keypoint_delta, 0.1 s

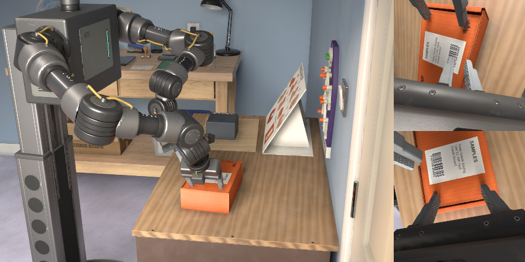R 16 701 1369, 17 81 55, 97 -3 -25, 80. L -32 683 1465, 42 85 -32, -84 50 22, 20. Base. Camera 785, -1 36 93, 100 2 0

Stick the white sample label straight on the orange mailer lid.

R500507501502500497493503499 L516497491451523514523492495 B500500500
